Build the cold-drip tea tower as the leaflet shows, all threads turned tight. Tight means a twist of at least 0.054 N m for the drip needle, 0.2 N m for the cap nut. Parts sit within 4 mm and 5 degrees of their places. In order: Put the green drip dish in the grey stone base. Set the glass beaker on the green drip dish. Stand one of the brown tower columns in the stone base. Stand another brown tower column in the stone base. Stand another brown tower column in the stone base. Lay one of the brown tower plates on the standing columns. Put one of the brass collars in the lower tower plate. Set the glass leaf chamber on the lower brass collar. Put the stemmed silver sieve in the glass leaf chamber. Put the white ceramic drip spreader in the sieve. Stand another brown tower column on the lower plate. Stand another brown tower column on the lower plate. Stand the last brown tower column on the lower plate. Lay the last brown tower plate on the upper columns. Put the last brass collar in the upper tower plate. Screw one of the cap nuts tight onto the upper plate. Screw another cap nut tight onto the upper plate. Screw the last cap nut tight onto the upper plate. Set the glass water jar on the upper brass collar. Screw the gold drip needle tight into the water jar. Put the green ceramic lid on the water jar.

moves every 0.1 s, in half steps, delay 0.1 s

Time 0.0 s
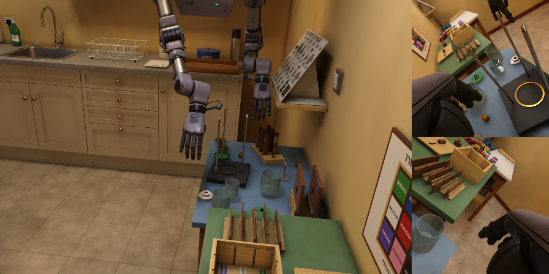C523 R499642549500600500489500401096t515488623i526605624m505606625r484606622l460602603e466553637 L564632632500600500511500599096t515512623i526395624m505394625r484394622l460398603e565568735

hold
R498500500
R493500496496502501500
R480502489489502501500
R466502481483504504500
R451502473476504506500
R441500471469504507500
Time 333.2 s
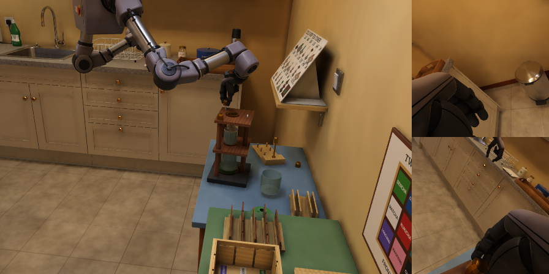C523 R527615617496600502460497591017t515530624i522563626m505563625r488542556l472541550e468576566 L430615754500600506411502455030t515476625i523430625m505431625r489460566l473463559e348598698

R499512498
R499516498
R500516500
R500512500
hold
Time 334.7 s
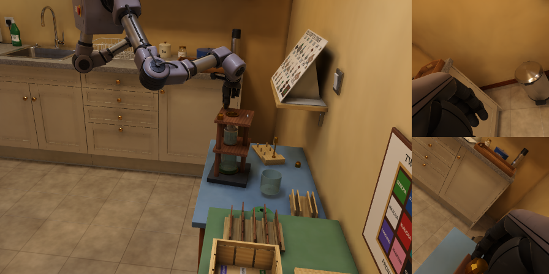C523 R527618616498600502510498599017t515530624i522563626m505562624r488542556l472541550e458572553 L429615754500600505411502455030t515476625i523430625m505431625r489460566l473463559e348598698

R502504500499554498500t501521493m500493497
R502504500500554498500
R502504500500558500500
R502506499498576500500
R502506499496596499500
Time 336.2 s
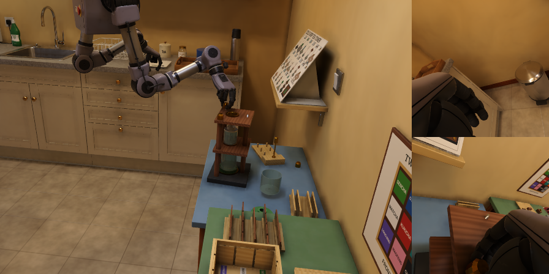C523 R528619616500600501562501422018t513529624i522561626m505561625r488542556l472541550e439599610 L430615754500600506411502455030t515476625i523430625m505431625r489460566l473463559e348598697

R498504500498516501500t501499500
R498504500498468500500i500501500m500501500
R498504500500428500500t501500500i500501500m500501500
R500502498500408500500t500498500i500503500m500503500
R500500498500400500500t500497500m500503500
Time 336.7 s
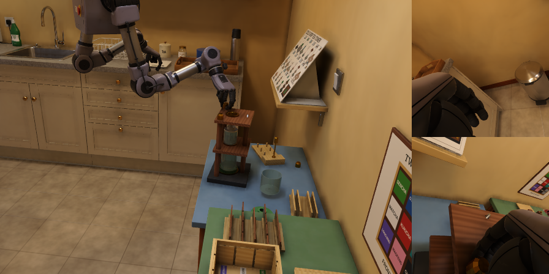C523 R527619616499600500570500429022t514526625i522564626m505563624r488542556l472541550e439599611 L430615754500600506411502455030t515476625i523430625m505431625r489460566l473463559e348598698

R500498500502398500500m500502500
R500498500502396499500t500499500m500499500
R500498500502396499500t500501500
R500498500502396499500i500502500m500500501r500499504l500498503
R500498500502394500500t501502500r500499505l500499504
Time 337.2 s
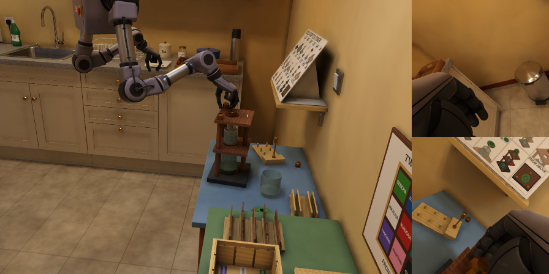C523 R527619616500600499599500515026t514524625i522566626m505564624r488542556l472540551e433596581 L429615754500600505411502455030t515476625i523430625m505431625r489460566l473463559e348598698

R500498500502396500500r500499505l500499504
R500498500504396501500m500501500r500499503l500499503
R500500500503396503500i500499500m500501500r500499504l500499504
R502498499501396502500m500501500l500499503
R502498500502396500500i500499499
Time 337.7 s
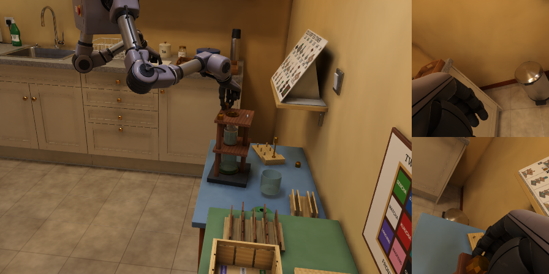C523 R527620616500600498545501589026t515526625i522568626m505566625r489540563l473538557e448576551 L430615754500600505411502455030t515476625i523430625m505431625r489460566l473463559e348598698

R500498500504400501500t500503499i500496499m500499500r500500502l500499502
R500496500503416503500i500497499m500501500
R500496502501440502500t501509498i500495499m500497499l500500501
R500498500500486502500t501509498i500495499m500496499r500500498l500500498
R500500500500534502500t501510498r500500497
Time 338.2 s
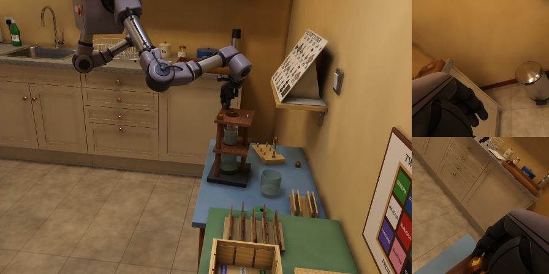C523 R527619616500600500476500597021t515529624i522565625m505565625r489540566l473537559e462576561 L430615754500600506411502455030t515476625i523430625m505431625r489460566l473463559e348598697

R500500500500572500500t501511497i500495499m500497499l500500497
R500500500498594500500t501511497i499494499m500497499r500500497
R500500500500602500500t502512497i499493498m500496499r500500497l500500498
R502500500500604498500t502513497i499491498l500501498
R502500500500604498500t502515496m500495498r500501498
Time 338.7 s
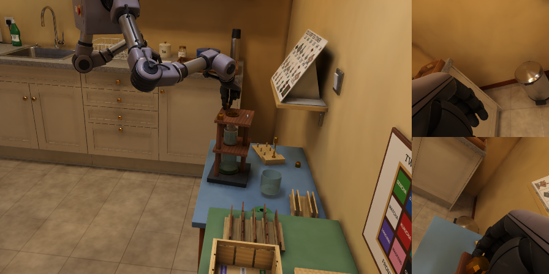C523 R527619616499600499548501588018t514530624i522565625m505563624r489540561l473537555e452573550 L430615754500600505411502455030t515476625i523430625m505431625r489460566l473463559e348598698

R501500502500602498500t502516495i499490497m500494498r500501498l500501498
R502500500500602498500t503518495i499490497r500501498l500501498
R502500500498602500500t503519494i499490497m500494498r500501498
R502500499498604500500
R502500500498606500500t503520494r500501498l500501498
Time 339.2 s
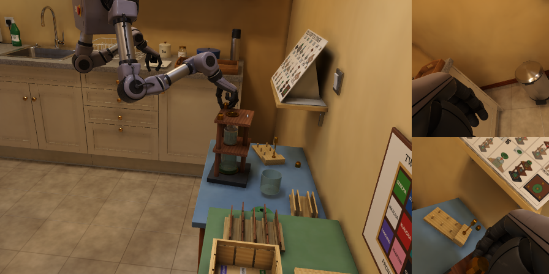C523 R527619616500600501599500513018t514530624i522564625m505562624r488542558l473539553e435592571 L429615754500600506411502455030t515476625i523430625m505431625r489460566l473463559e348598697

R502500500496604501500
R504500501495604503500
R502500499498604501500t503519494m500495498
R502498499498602501500t502514496i499494498m500497499
R502498500498586501500t501505499i500498500m500499500
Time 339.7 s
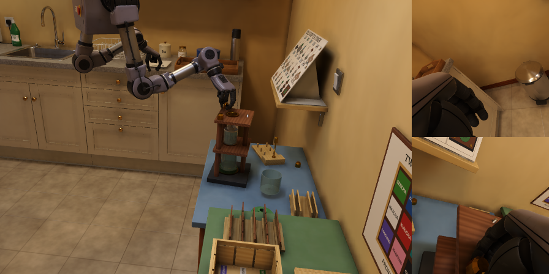C523 R527619616501600502568501427018t514529624i522563625m505562624r488543556l472540551e436600606 L429615754500600506411502455030t515476625i523430625m505431625r489460566l473463559e348598697

R502498500498564501500t501500500i500501500m500501500
R500498498498536501500t501500500i500501500
Rt501500500i500501500m500501500
Ri500502500m500502500
Rt501499499i500504500m500504500
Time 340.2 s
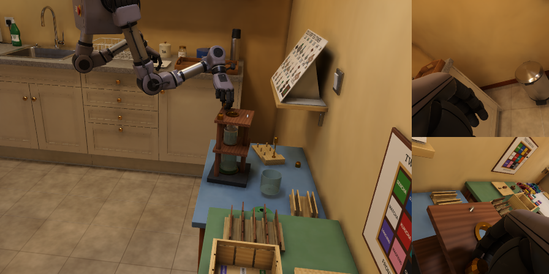C523 R527619616501600500535500406022t514526625i522564625m505563624r488543556l472540551e445597615 L430615754500600506411502455030t515476625i523430625m505431625r489460566l473463559e348598698

Rt501498499i500503500
Rt501501499i500499500m500499500
R500502502500484502500t500501500i500499500m500499500
R500502502500460500500r500499502l500499502
R500502500500434500500m500501500
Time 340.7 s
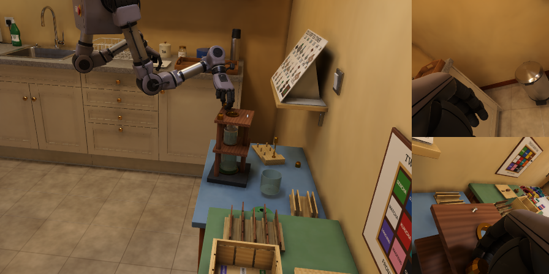C523 R527619616500600500543500410024t514526624i522566625m505565624r488543556l472540551e444598615 L430615754500600506411502455030t515476625i523430625m505431625r489460566l473463559e348598698

R500502500500410500500i500501500r500499505l500499504
R500500500500400500500m500502500r500499505l500499504
R498500500502398500500
R500500500502396499500m500501501r500499503l500499503
R500500500502396499500t501500500r500499502
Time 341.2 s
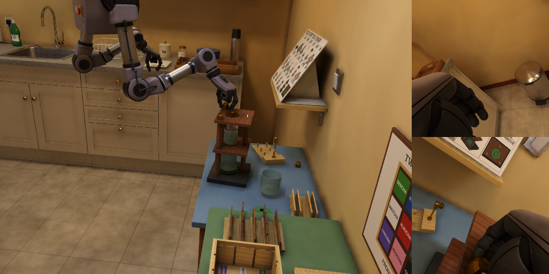C523 R527620616499600499596501471025t514526624i522567625m505567624r489541562l473538556e433600598 L430615754500600505411502455030t515476625i523430625m505431625r489460566l473463559e348598698

R500500500502394500500
R498498500502396500500r500500501l500500501
R498500500502396500500
R498500500504398501500
R500500500503398503500r500500501
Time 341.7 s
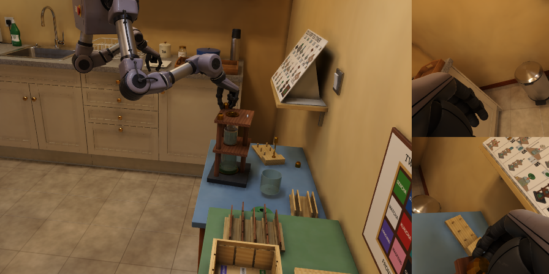C523 R527620616500600498578501562026t515526624i522567625m505567625r489540564l473538558e440586560 L429615754500600505411502455030t515476625i523430625m505431625r489460566l473463559e348598698

R500500498501398502500
R500500500502398500500
R500498500504396501500r500500501l500500501
R500498500503410503500t500504500m500496500
R500498500501430502500
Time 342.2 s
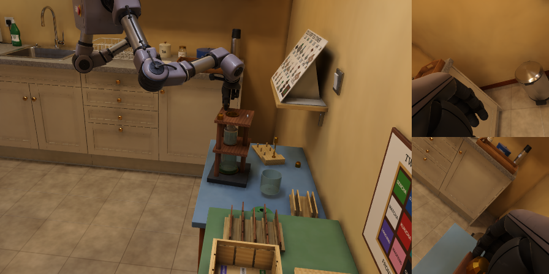C523 R527620616501600500497500600026t515526624i522569626m505566625r489540565l473538559e457574554 L430615754500600506411502455030t515476625i523430625m505431625r489460566l473463559e348598697

R500498500500474502500t500502500m500499500
R500500500500522502500t501517495i499491498m500494497r500500499l500500499
R498502500500562502500t503532487i499484495m500487493r500500497l500500497
R498502500500588500500t505538482i499482493m500483491
R500500502500600500500t506534484i499483494m500485493r500500497
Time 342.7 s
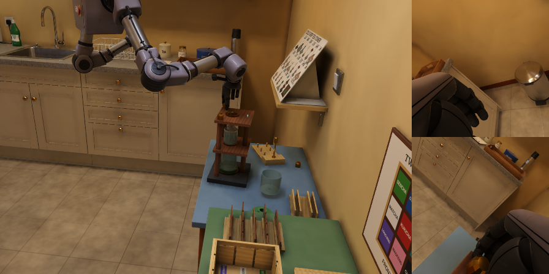C523 R527620616500600499506501600017t514531623i522564625m505562624r489540564l473538557e459575556 L430615754500600505411502455030t515476625i523430625m505431625r489460566l473463559e348598698

R499500504500604500500t506534485i499482494m500484494r500500497l500500498
R499498504500602498500t506532486m500486494l500500498
R499498504500606498500t506530487i499485495m500488495r500500497l500500498
R499500504500606498500t506525490i499488496m500491496l500501498
R499500504500604498500t506519493i499491497m500493497r500501497l500501498
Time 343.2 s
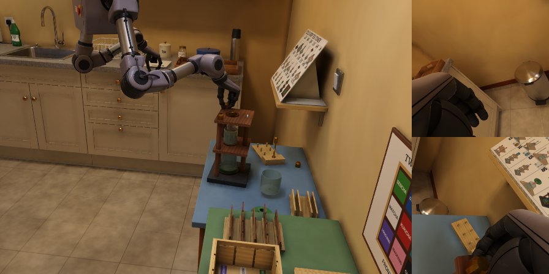C523 R527620616499600500584501554016t513531624i522564625m505560624r489540560l473538554e442582556 L430615754500600506411502455030t515476625i523430625m505431625r489460566l473463559e348598698

R501500502500604498500t506515495i499493498m500495498l500501498
R501500502500604500500t505513497i499494499m500497499r500501498l500501498
R501498504498602501500i499494498r500501498
R501500504498604501500t503516495i499492497m500496498r500501499l500501499
R501500504498604500500t503516495i499493498r500502499
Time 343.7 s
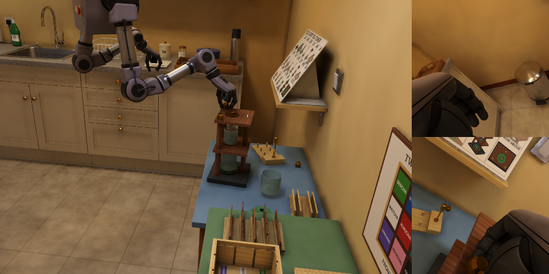C523 R527620616499600501593501463018t515530624i522564625m505561624r488542556l472539551e433599593 L429615754500600506411502455030t515476625i523430625m505431625r489460566l473463559e348598697

R503498505498604500500t503514496m500497499r500501500
R503498503498592501500t501506499i500497500m500498500
R503498503498572501500t500499500i500499500m500500501r500499500
R504498501498528500500i500501500m500500499r500499500
R502500500498480500500t501499500m500501500
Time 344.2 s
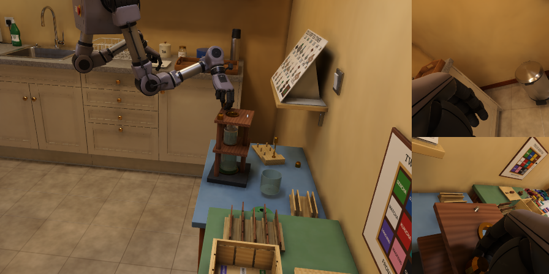C523 R527619616500600501541500409020t514528624i522565625m505562625r488543556l472540551e443598614 L430615754500600506411502455030t515476625i523430625m505431625r489460566l473463559e348598697

R500502500500438502500i500502500m500500499
R502500500500412500500t501499500m500501500
R500500500500402500500
R498500500500398500500
R500500500502396499500i500499500
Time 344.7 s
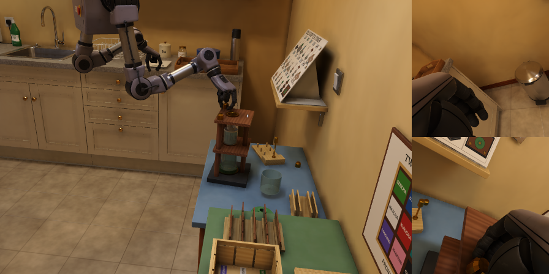C523 R527620616499600499589500454024t515526624i522567625m505564625r488542556l472540551e435600604 L430615754500600506411502455030t515476625i523430625m505431625r489460566l473463559e348598698

R500500500502398499500m500501500r500500501l500499501
R500498500502398500500m500502500r500499502l500499502
R500498500502396500500
R498500500502396500500
R498500500501398502500r500500501
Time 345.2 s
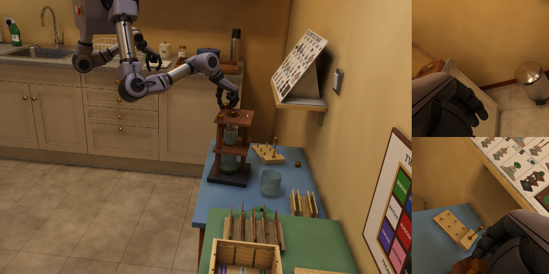C523 R527620616500600499589500546025t515526624i522566625m505566625r488541558l473539553e437590567 L430615754500600505411502455030t515476625i523430625m505431625r489460566l473463559e348598698

R500500498503398503500r500500501l500500501
R500500498503398503500r500500501
R500500498501398502500i500501500r500499503l500499502
R500500500501398502500t500501500i500500501r500499508l500498506
R500498500503410503500t500504500i500497500m500497500r500499507
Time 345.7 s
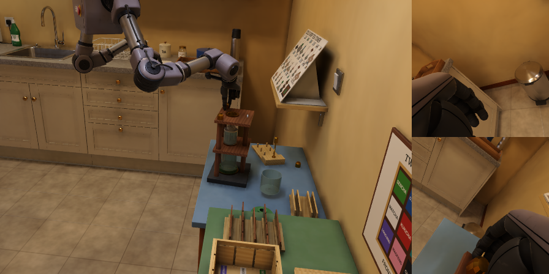C523 R527620616501600499515501599025t515526624i522566625m505566625r489541560l473538555e454574552 L430615754500600506411502455030t515476625i523430625m505431625r489460566l473463559e348598698

R500498500501430502500t500507499m500498500r500500504
R500500500500472502500t501520494i499491497m500492497r500500498l500501499
R500500500500520502500t503533487i499484494m500486494l500500497
R500500500500562502500t503534485i499484494m500487494r500500497
R500500500500590500500t504532486i499483494m500487494r500500497l500500498
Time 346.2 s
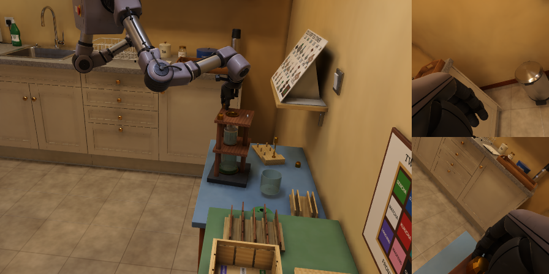C523 R527620616500600500489500599017t515530624i522563625m505562624r489540563l473538557e461576559 L430615754500600506411502455030t515476625i523430625m505431625r489460566l473463559e348598698

R500500500500602500500t504527489i499486495m500489495r500500497l500500498
R500500502500602498500t504526490m500489496r500500497l500500498
R501500502500602498500t504524491i499488496m500490496r500501497l500500498
R501500502500604498500t503521493i499490497m500492497l500501498
R501500502500606500500t503518495i499491498m500493498r500501497l500501498
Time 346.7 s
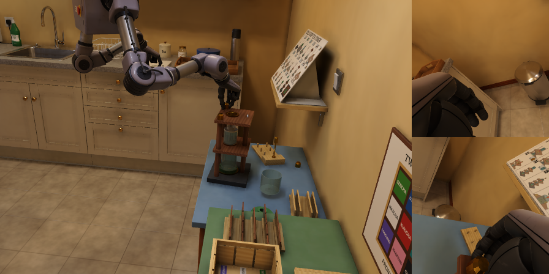C523 R527620616500600500573500569017t515531624i522563625m505562624r488541559l473537554e445578552 L429615754500600505411502455030t515476625i523430625m505431625r489460566l473463559e348598698

R502500500500604500500t502516495i499492498m500494498r500501498l500501498
R502500500498602500500t502514496i499493498m500495498
R502500500496604501500t502512496i500495498m500497498r500501499l500501499
R502500500498606501500t502511497m500497499r500501499l500501499
R500500500498604501500t502512497
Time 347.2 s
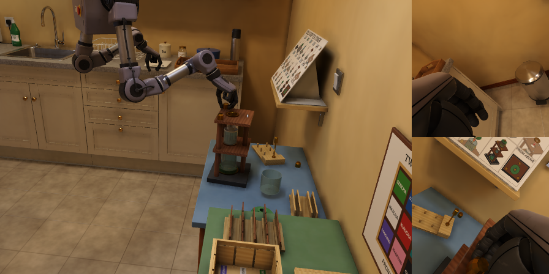C523 R527620616500600501598500481018t515529624i522563625m505562624r488542556l473539552e433598585 L429615754500600506411502455030t515476625i523430625m505431625r489460566l473463559e348598697

R500500502498604501500t502519495i499492498m500494498l500501499
R501500502498602501500t502521493i499490497m500493497
R501500502497590503500t501509498i500496499m500497499
R500498500497572503500t501499500i500501500m500501500l500499501
R500498500498544501500
